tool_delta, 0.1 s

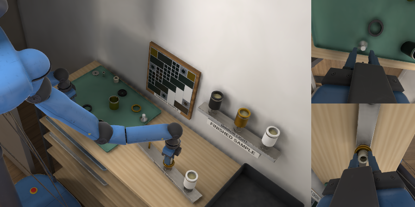R 178 1479 1014, 0 100 0, -52 0 -86, 30. L -353 1480 1361, 10 99 11, 73 0 -69, 38. Base. Camera 1573, 5 73 68, 100 -8 0

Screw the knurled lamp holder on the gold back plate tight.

R501500500500501552488 L500501500 B500500500
